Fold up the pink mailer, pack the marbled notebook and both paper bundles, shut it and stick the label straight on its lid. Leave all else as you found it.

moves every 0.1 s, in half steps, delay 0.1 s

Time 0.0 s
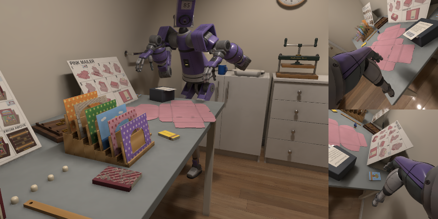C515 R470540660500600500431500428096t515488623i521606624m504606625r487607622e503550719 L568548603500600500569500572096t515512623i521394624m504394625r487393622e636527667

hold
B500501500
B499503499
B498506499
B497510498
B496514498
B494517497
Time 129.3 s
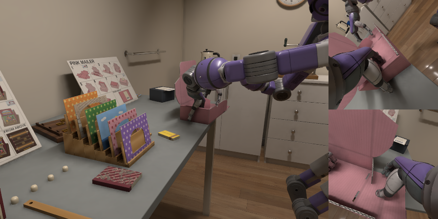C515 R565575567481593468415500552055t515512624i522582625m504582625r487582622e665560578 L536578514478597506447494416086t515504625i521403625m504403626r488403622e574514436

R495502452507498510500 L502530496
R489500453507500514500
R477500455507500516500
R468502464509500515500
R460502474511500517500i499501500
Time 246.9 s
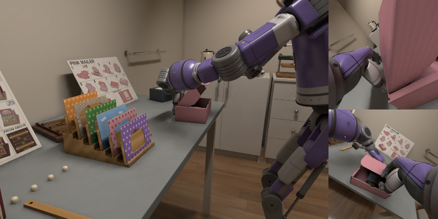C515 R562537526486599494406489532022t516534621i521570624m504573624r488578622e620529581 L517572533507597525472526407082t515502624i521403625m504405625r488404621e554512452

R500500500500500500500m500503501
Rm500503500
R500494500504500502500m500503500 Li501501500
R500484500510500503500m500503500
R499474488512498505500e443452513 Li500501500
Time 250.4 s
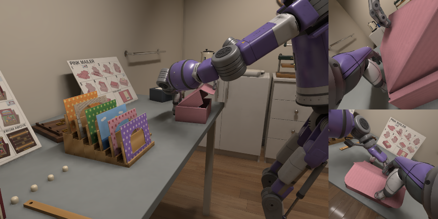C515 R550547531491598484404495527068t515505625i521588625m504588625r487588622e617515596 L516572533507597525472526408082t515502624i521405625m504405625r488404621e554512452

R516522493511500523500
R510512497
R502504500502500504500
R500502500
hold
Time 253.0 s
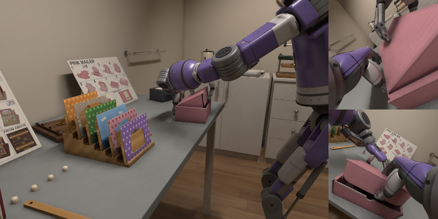C515 R545557533470595494407473526065t516505624i521584625m504586625r488584622e621519595 L516572533507597525472526407082t515502624i521405625m504405625r488404621e554512452

R512514497490500475500t500509500e488488505 Li501500500
R512510497486500469500t500503500i500499500m500497500e484482505
R512508497484500465500t501499500i500501500m500498500r500499500e484484505
R514512495484500465500t501498500i500503500m500498500e486488503
R514514495484500467500t500496500i500504500m500499500r500501500
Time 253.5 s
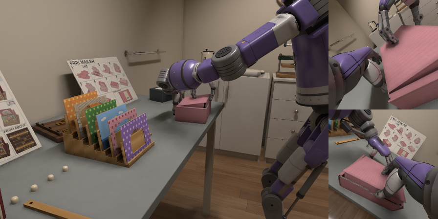C515 R548560533490598486404494527062t515508624i521581625m504589625r488584622e619517596 L517572534507597525472526408082t515502624i521405625m504405625r488404621e554512452

R512514497488500473500t500496500i500504500m499500500r500502500
R506508500493500484500m500501500r500503500
hold
Rr500502500
Rm499500501
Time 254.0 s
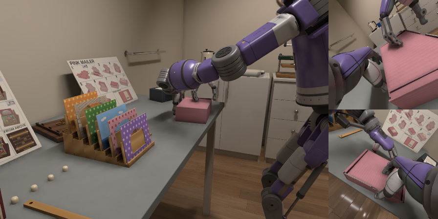C515 R550561532507597478404513527069t515504624i521586625m505590624r488586622e617515596 L517572533507597525472526408082t515502624i521405625m504405625r488404621e554512452

hold
hold
R502490500m499499502 L496476498
R502470504 L490450493
R501454518i500501500r500501500 L487432483
R504454536t500501500i500503500m500499499r500502500 L490424475
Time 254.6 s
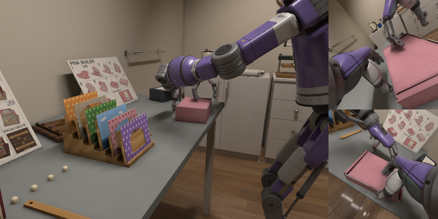C515 R551557533508597478405514527069t516504624i521586625m504590626r488588622e616514597 L515565532507597525472526408082t515502624i521405625m504405625r488404621e553511450

R507456556r500501500 L492414466
R508460570e533462548 L494414464e489460453
R508462576e537458550 L497446476
R508464572e539462544
R505480546
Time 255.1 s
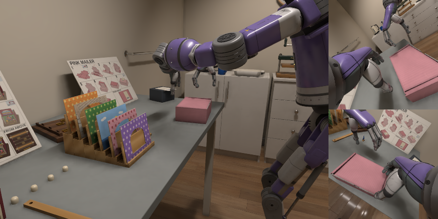C515 R553545549508597478405514527069t516504624i521589625m504589625r488589622e623505608 L514547525507597525472526407082t515502624i521405625m504405625r488404621e550502439

R501492516
hold
hold
hold
Rt499499500i499503500m500494499r500499500
Rt499494501i497508501m501475490r500484496
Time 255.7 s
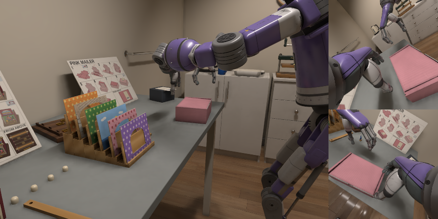C515 R553544553508597478405514527069t516504624i521589625m504589625r488589622e627502611 L514547525507597525472526408082t515502624i521405625m504405625r488404621e550502439

Rt500488500i496513500m501461472r501460479
Rt500486499i495512498m502465458r502455456 L500500500
Ri498508498m500483465r502473453
Rt500495499i498504499m501494479r501491472
Rm501499492
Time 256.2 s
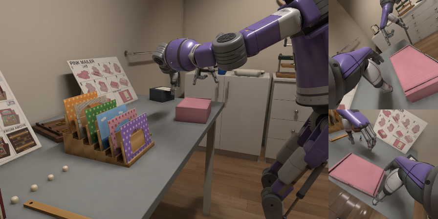C515 R553544553508597478405514527070t515489624i516605624m505545583r489541579e627502611 L514547525507597525472526408082t515502624i521405625m504405625r488404621e550502439

Rm501499496r500500495
hold
hold
R486502527503506516500t500503501i499494502 L506500502494486498500t500495500i500504500m500504500r500505500
R473504556506512530500t500509502i500488503m500500499r500500499 L512500503488472495500t500492501i499505501m500503500r500507500
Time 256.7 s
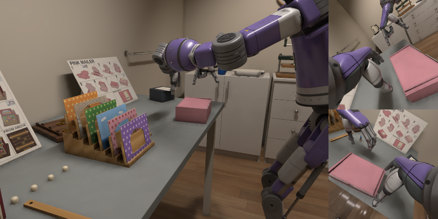C515 R553544553508597478405514527072t515488623i515606624m506544574r490540566e627502611 L514547525507597525472526408082t515502624i521405625m504405625r488404621e550502439

R470502566506512536500t500503501i500494501m499500500r501500500 L516500503486466495500t500498500i500502500r500502500
R468502566508512538500t500506500i500494500m500500501 L516500503484466495500t500496500i500505500m500506500r500504500
R468504566508512538500t500509500i500498499m500500501 L514500503484466495500t500492499i500510499m500511500r500505500
R466506566506514538500t500511500i500495500 L514500503486466493500t500492500i500503500m500503500
R466506566506514538500t500510500i500491500 L516500503486466493500t501480499i500510500m500506500r499507500
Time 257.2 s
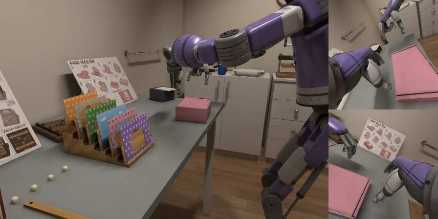C515 R544544570476596485409483537056t515498625i515594626m506543574r491540566e639504614 L517548526506599513501513401065t515494624i521414625m504414625r488412621e551499433

R468506566508512538500t500504500i500494500m500500499e532516496 L516500503486466495500t500498500i500504500r499504500
R468506566508512538500t501516500i501482500m500500497r499500498e528520492 L514500503484464495500t500497500i500509500m500510500r500508500
R468506564506512536500t500502500i500498500m499500500r499500500e521530485 L514500503484466493500t500496500i500506500m500512500r500511500
R466506566506514538500t500505500i500496500m500500501e517540477 L516502503484466493500t500490500i500511500m500512500r500512500
R464506566508514538500t499506499i499495499r500500501e510546469 L514500503486466495500t500490500i500507500m500511500r500512500
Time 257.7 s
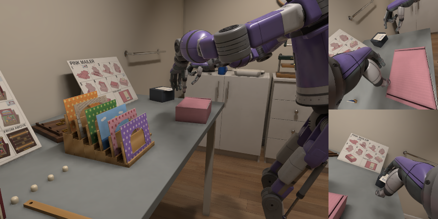C515 R534545588444583495424452544032t515514625i516578626m506544573r490540565e647509613 L521548526509600501533498406042t515482624i521425625m504425625r487423621e550496433

R466506564508514538500t500509500i500488500e504552462 L514500505486466495500t500490500i500509500m500505500r500510500
R467508558506512536500t500510500i500489500 L514502505484466495500t500490500i500507500m500506500r500506500
R482506535503508522500t500505500i500495500 L514502503484466493500t500491500i500508500m500505500r500505500
R495502512502504508500t500504500i500496500 L512500503486468495500t500496500i500506500m500505500r500505500
R498498502t500501499i500497499 L508500502492480496500t500497500i500505500m500505500r500505500
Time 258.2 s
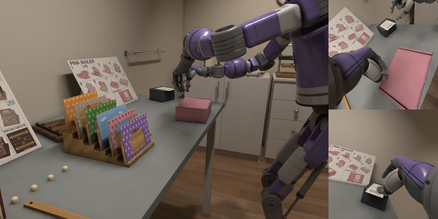C515 R525546603423563506446430548018t515523625i515569626m506544574r490540566e648521604 L525548526516598491560483422014t515466625i521438626m504438625r487437622e548496438

Rt501509498i501489498m500500499r500500499 Lt500494498i500504499m500502499
Rt500501500i500498500m500500501r501500500 L500500498498498500500t500499500i500502500m500502500
Rt500507499i500494499m500500499r500500499
Rt499498501i499505501m500500501r500500501
R500504500502500502500t499499501 Lm500501500
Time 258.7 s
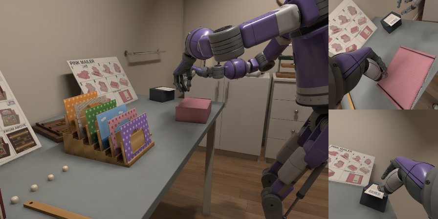C515 R525546604422563507447429547010t515528624i516562625m506543574r490540565e648521604 L526548526518598488567479429005t515463624i521443626m504442625r487442622e548496440

R496530500509500512500e498526474
R494560500515500519500i500501500e489544453
R494580500521502523500e477546445
R492580498522502525500t500502500i500499500e457530450
R486554497515498517500e452514467
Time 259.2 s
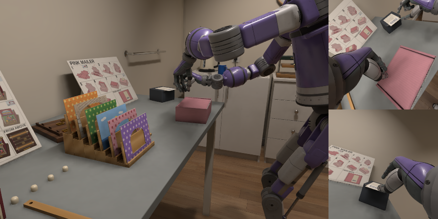C515 R524556604416552514456419540013t515527625i515566625m506544575r490540566e645529596 L527548526518598488567479429006t515464625i521443626m504443625r487442622e548496440

R478518499506498508500i500499500
R474504506502500502500i500499500
R472500506t500502500i500498500
R472502508t500505499i500497499m500500499r500500499
R472502506t500501500i500499500
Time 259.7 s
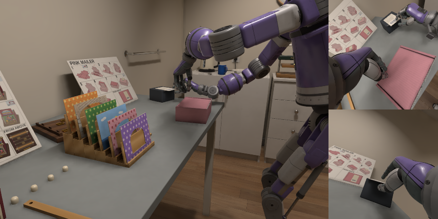C515 R518563605412544517463413533010t515529625i515564625m506544575r490540566e635530590 L527548526518598488567479429006t515464625i521443626m504443625r487442622e548496440

R482502505
hold
Rr500500501
Rt500502500i500498500
Rt500504499i500497499
Rt501508498i501493498m500500498r500500498
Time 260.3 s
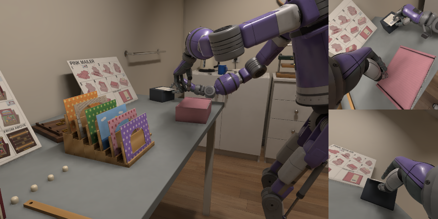C515 R514563606412544517463413534007t515531625i516563626m506544574r490540566e630529589 L527548526518598488567479429006t515464625i521443626m504443625r487442622e548496440

Rt500501500i499500500m500500501r500500499
Rt500503499i500498499m499500500
Rt501505499i501495499m500500497r500500497
Rt500499501i500502501m500500501r500500501
Rt500499501i500501502m500500502
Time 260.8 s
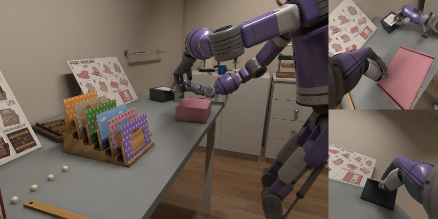C515 R514563606412544517463413534000t515538623i516557624m506544573r490540564e630529589 L527548526518598488567479429006t515464625i521443626m504443625r487442622e548496440

Ri499502501m500500502r500500502
Rt500506498i500494498m500500498r500500499
Rt500501500i500498500m500501500r500500501
Rt500504499i501496499m500500499r500500499
Rt500500501i500500501m500500501r500500501
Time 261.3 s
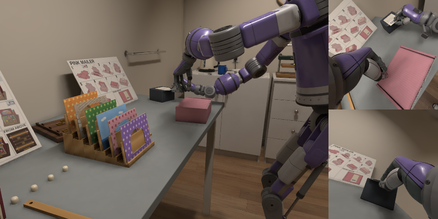C515 R514563606412544517463413534000t515539623i516556625m506544573r490540565e630529589 L527548526518598488567479429006t515464625i521443626m504443625r487442622e548496440

Rt500502501i500497501
Rt500499500i500501500
Rt500505498i501495497m500500499r500500499
Rt500508497i501492497m500500497r500500497
hold
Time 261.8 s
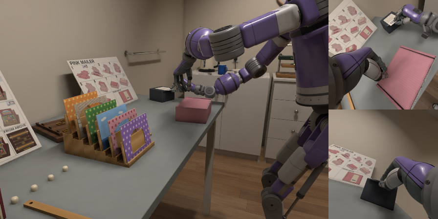C515 R514563606412544517463413534000t515540624i516555625m506544574r490540566e630529589 L527548526518598488567479429006t515464625i521443626m504443625r487442622e548496440

Rt501506498m500500497r500500497
Rm500500497r500500497
Rm500500497r500500497
Rm500500497r500500497
Rm500500497r500501497
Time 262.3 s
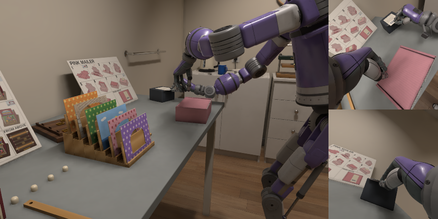C515 R514563606412544517463413534000t515541624i516554625m506544568r490540561e630529589 L527548526518598488567479429006t515464625i521443626m504443625r487442622e548496440

R500500500
R504490498m500500497r500501498
R508478498
R514468495
R516460495t501506498m500501498r500501499 L502500500
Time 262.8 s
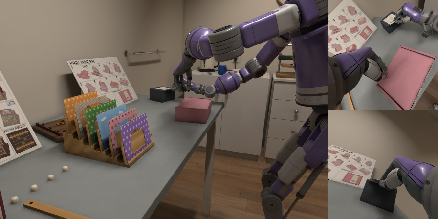C515 R514561606412544517463413534000t515541623i516553625m506544564r490541557e632529590 L526548526518598488567479429006t515464625i521443626m504443625r487442622e548496440

R512452497
R512446497
R512438497
R514434497
R510456497
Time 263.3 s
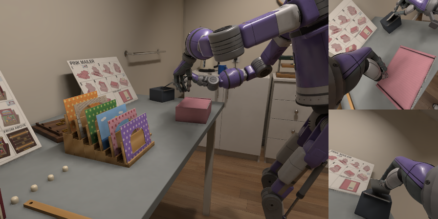C515 R518548605412544517463413534000t515542623i516553625m506545562r490542556e641529594 L527548526518598488567479429006t515464625i521443626m504443625r487442622e548496440

R504482498
R500498500
hold
R500500498
R512500469500494500500
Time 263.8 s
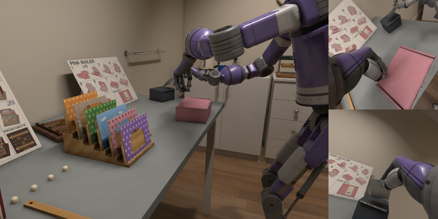C515 R519542604412544517463413534000t515542623i516553625m506545562r490542556e644528596 L527548526518598488567479429006t515464625i521443626m504443625r487442622e548496440

R528498432500488500500
R539498416500484500500
R539496412500482500500
R539496410500482500500
R537498412500482500500e526504498
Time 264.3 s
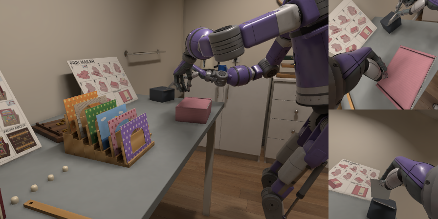C515 R527542587411544507459413529000t515542623i516553625m506545562r490542556e651530595 L527548526518598488567479429006t515464625i521443626m504443625r487442622e548496440

R539498408500482500500e524504497
R537496412500484502500e520506493
R539496410500482502500
R537498410500482500500
R537498410500482500500i501493497r500501499
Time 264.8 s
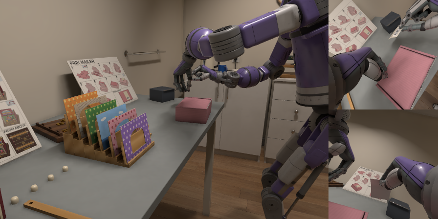C515 R537541562410544493456413522000t515542623i516553625m506545562r490542556e657532593 L527548526518598488567479429006t515464625i521443626m504443625r487442622e548496440

R537498410500482500500
R535504418498484500500
R530512430498486500500
R521524453500490500500
R512534473500494500500
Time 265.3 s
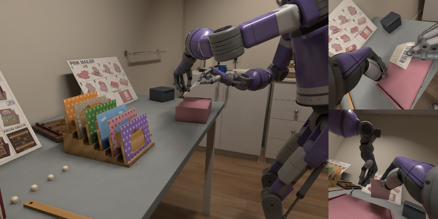C515 R546541540412544480453413516000t515542623i517553625m506545562r490543555e661535588 L527548526518598488567479429006t515464625i521443626m504443625r487442622e548496440

R503538490
R500534498
R500522500
R500508500
hold
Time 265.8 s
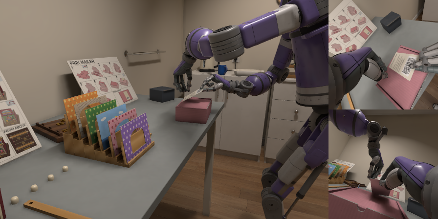C515 R548550536413544478452413515000t515542623i517553625m506545562r490543555e661536586 L527548526518598488567479429006t515464625i521443626m504443625r487442622e548496440

hold
R506508500
R512514497
R516518495
R514516495
